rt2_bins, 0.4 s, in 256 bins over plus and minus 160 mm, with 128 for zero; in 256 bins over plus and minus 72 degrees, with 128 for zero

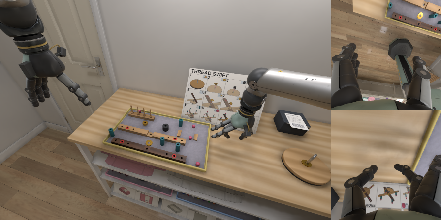R 629 -263 79, 2 0 -100, 3 100 0, 39, tips 0 -29 145, 23 103 129, 0 28 146, -23 103 129. L 471 366 355, 0 0 -100, 0 -100 0, 126, tips 0 76 145, 23 -74 147, 0 -74 147, -23 -74 147. Base. Camera 140 10 617, 77 9 -64, 11 -99 0

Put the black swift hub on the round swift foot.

0 130 212 130 128 129 118 174 128 128 128 128 128 128 128 128 128 128 128 128 128 128 128 128 128 128 0 128 128 128 128 128 128 128 128 128 128 128 128 128 128 128
